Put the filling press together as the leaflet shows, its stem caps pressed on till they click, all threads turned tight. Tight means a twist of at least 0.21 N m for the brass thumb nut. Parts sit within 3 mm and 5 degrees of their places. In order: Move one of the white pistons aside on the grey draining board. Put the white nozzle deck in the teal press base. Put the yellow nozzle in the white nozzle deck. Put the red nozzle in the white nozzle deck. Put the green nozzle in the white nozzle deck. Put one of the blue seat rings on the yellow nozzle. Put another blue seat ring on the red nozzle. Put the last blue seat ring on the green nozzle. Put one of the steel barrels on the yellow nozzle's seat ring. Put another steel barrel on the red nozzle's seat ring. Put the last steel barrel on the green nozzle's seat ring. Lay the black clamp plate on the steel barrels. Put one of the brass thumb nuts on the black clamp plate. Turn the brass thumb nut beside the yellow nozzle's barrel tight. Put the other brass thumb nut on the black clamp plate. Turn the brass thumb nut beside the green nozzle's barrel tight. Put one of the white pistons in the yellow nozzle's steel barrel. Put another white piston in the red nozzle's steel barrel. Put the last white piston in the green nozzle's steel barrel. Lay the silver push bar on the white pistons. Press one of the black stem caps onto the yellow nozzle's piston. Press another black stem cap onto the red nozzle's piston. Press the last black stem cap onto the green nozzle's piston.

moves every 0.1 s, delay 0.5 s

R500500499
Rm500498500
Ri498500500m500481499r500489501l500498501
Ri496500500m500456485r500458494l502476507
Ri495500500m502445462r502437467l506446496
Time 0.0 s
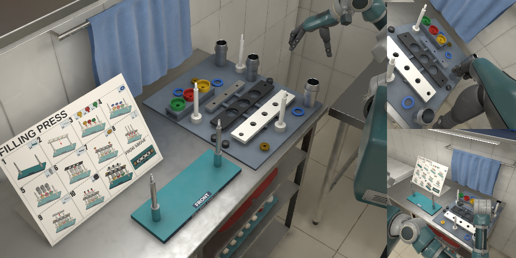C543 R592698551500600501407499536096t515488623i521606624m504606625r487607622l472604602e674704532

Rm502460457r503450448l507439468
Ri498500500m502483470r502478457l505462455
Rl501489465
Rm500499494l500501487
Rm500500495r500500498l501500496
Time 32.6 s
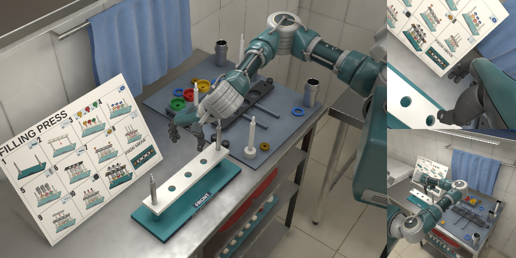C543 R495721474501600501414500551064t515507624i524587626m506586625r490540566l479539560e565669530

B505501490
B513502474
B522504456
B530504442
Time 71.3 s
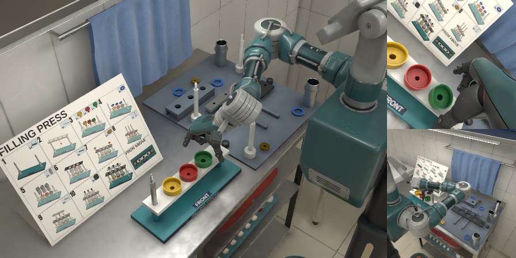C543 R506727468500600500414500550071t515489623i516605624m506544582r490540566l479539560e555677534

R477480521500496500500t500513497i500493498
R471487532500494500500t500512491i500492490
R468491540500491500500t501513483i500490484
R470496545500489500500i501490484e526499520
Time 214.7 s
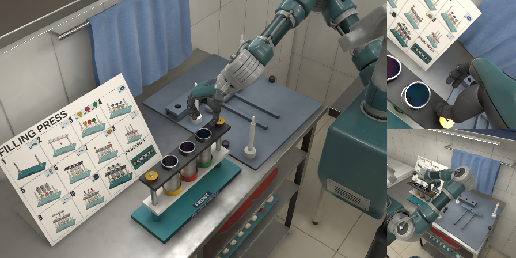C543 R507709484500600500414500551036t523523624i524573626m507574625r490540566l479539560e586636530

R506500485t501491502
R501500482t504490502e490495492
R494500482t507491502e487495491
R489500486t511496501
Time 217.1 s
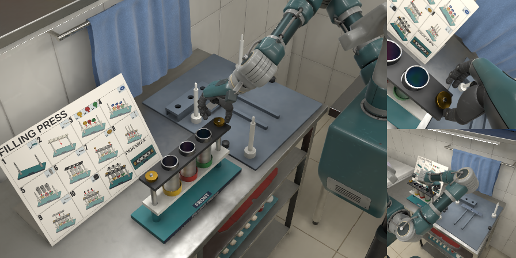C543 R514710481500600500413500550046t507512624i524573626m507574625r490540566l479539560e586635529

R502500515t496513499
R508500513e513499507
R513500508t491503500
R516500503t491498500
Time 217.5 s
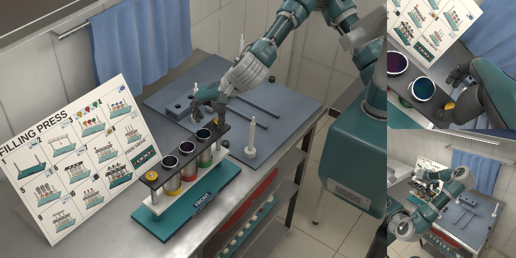C543 R508709481500600500413500550048t520511625i524573626m507574625r490540566l479539560e584636528

R516501497t491494500
R513501491t493490501
R509500485t497487502
R504500482t501486502
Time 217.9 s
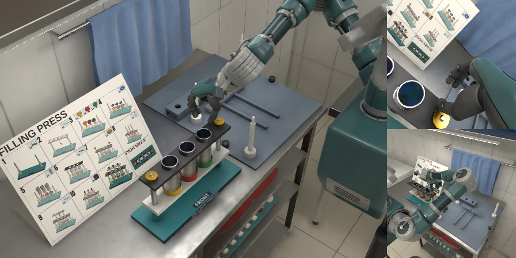C543 R508709486500600500414500551031t522527623i524573626m507574625r490540566l479539560e587636531

R500501483t505487502
Rt508492502
Rt510498501
R500499499t507503500
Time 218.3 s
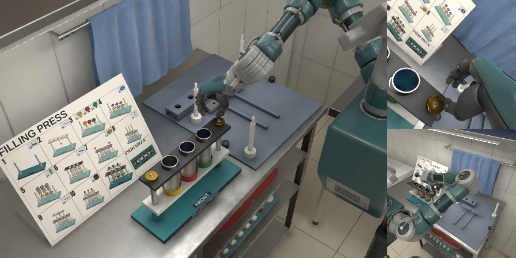C543 R514709487499600500414500551028t511530622i524573626m507574625r490540566l479539560e590635532

Rt506505500
R498499497t503507500
R493500494t502508500
R488500493t501509499
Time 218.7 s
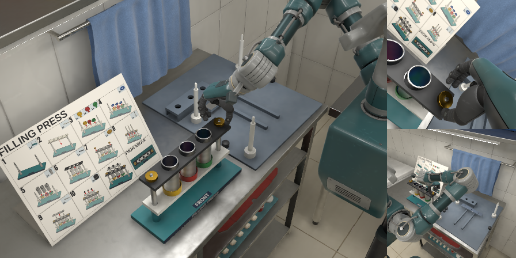C543 R515710482500600500413500550046t511512625i524573626m507574625r490540566l479539560e587635530

R486500496t500510499
R487500501t499511499
R489500506t498511499e498500499
R492500510t496510499
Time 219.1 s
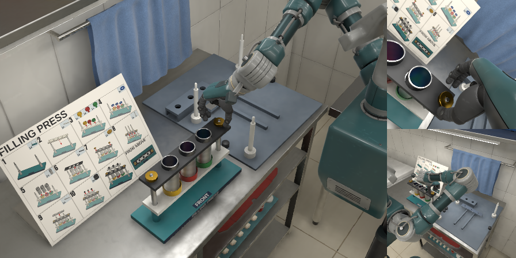C543 R515710482500600500413500550045t517513625i524573626m507574625r490540566l479539560e587635530

R496500512t495508499
R502500512t494504499
R506500511t493501499
R509500508t496497500
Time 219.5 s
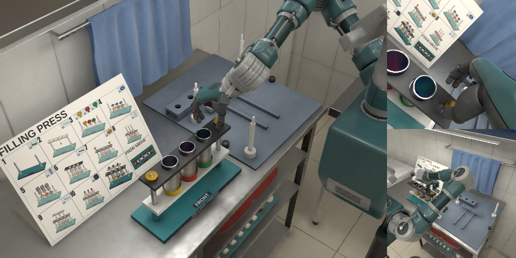C543 R509710480500600500414500550040t519518625i524573626m507574625r490540566l479539560e583635528

R511500504t498495501
R512500499t499494501
R513501495t500493501
R511501491t501491501
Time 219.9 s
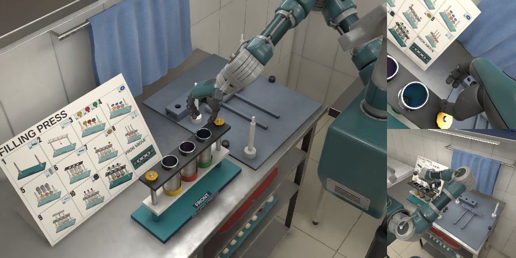C543 R508710485500600500414500551031t516528623i524573626m507574625r490540566l479539560e586636530

R508500486t503489502
R509500486t505488502
R513500489t508488502
R511500489t510491501e502496498
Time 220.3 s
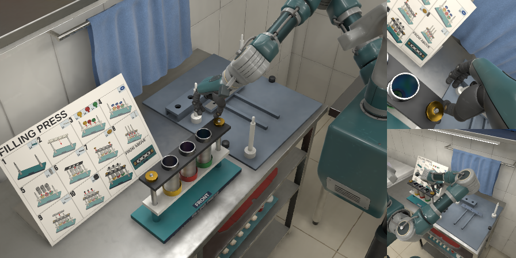C543 R511709488500600500414500550031t512528623i524573626m507574625r490540566l479539560e589636532

R503500486t503500500e493495493
R498501485t499504500
Rt498505500
R500500497t498504500
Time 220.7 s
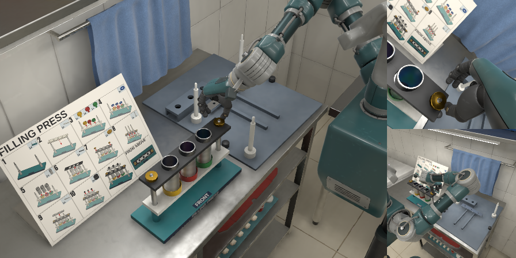C543 R515710485500600500414500550036t508522624i524573626m507574625r490540566l479539560e590635532

hold
hold
hold
Rt500504500i500496500m500497500
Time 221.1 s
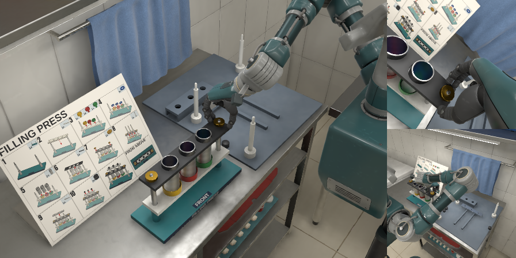C543 R518710479500600500413500550041t516517625i524573626m507574625r490540566l479539560e587634529

Rt500506500i500494500m500495500
Rt500506500i500494500m500495500
Rt500506500i500494500m500495500
Rt500506500i500499500m500501500
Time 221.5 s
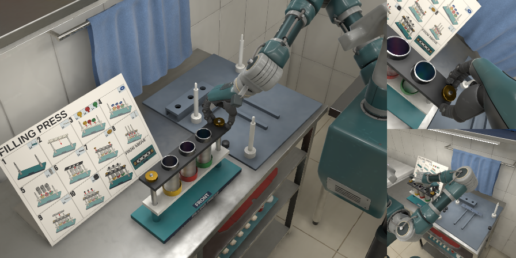C543 R518710479500600500414500550038t515520625i524573626m507574625r490540566l479539560e588634530

Rt500507498i499495499m500497499
Rt502521493i498488496m499489496r500500497l500501498
Rt504533486i497481494m499482493l501500497
R500500499t503529489i497483495m499484494r500500497l501501497
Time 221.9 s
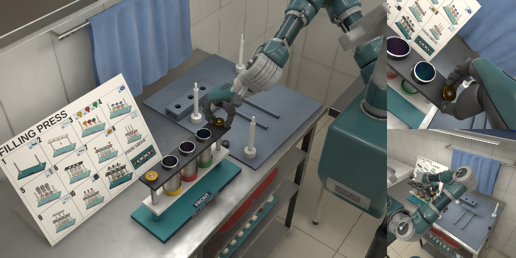C543 R518710480500600500414500550027t515526625i524568626m507569626r490540566l479539560e588634530

R500500499t503526490i498486495m500486495r500500497l501501497
Rr500500497
R500500499500503500500t502526490r500500497l500500498
R500500499500508500500r500500497l500500498
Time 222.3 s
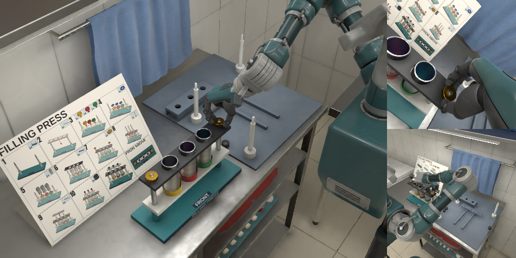C543 R518710479500600500414500550024t515529624i524566626m506569625r490540565l478539558e588634530

R500500499500518500500
R501499499500527500500t502528489i497486496r500501497l500501498e480492481
R501499499500533500500t503531487i497485495m499484493l500501498
R502499499500535500500t504534485i497483494m499481492
R502499500501535499500t505535484i497482494m499480491r499501499l500501499e477496477
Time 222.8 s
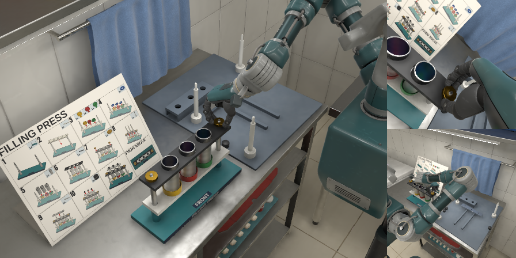C543 R518710479500600500414500551023t516529624i525566625m506568625r490540561l479540555e587634529

R503499500501534499500i496483494m498479491
R504499500500534500500t508535484r499501499
R505499500500533500500
R506499499500526499500
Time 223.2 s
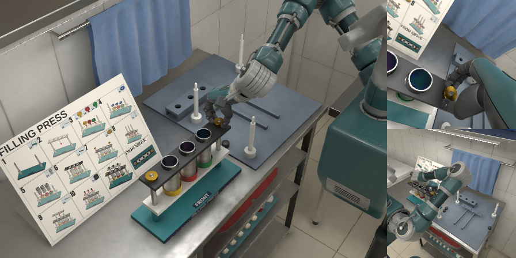C543 R517710479500600499436500577022t514530624i525564625m507569625r490541557l479541552e580631523

R503499499500496500500t512535484m499477490r500501500
hold
hold
Ri496480493m500481492
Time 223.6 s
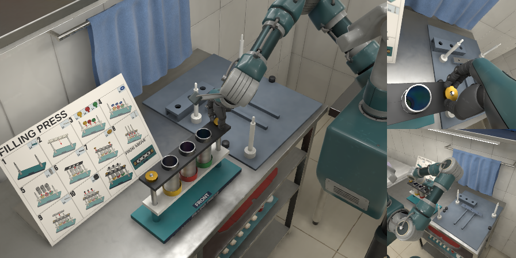C543 R516710479499600500485500599021t510531624i525563625m506570625r490542556l478542551e569631512

R500499499500501500500
hold
R500499499500503500500
R500499499500506500500
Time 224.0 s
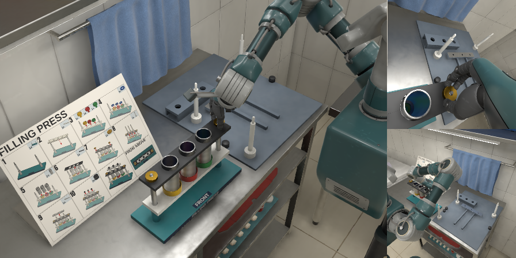C543 R517710480499600500487500599022t513530624i525565625m505568625r490542556l478542551e570631513

R501499499500508500500
R501499499500508500500
R501499499500508500500
R501499499500508500500t512535484m501480491
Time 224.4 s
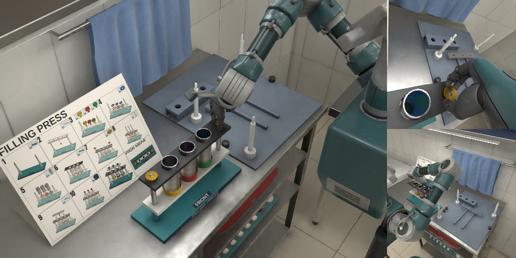C543 R517710480499600500487500599022t513530624i524565625m505568625r490543556l478542551e570631513

R501499499500506500500
R501499498500504500500
R501499498500503500500t514535483
R501499498500503500500
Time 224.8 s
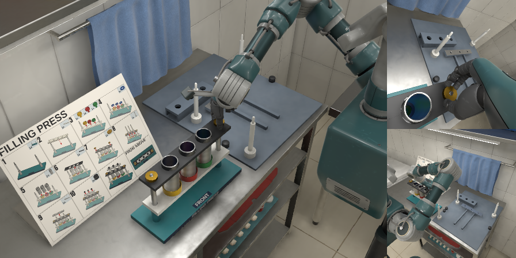C543 R516710480499600500497500600022t511530624i524565625m505569625r490543556l478542551e568632512

R500500499500499500500
hold
R501499499500500500500t515536483i496481492
hold
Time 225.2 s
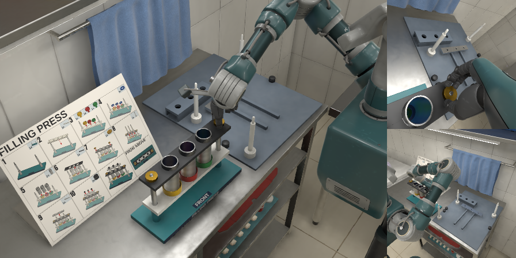C543 R516710480499600500504500600022t510530624i525564625m507569625r490543556l478542551e567632511

hold
Rt510523492i497488496m499487495
Rt502504499i499498499m500498499
Rt500499500i500501500m500501500
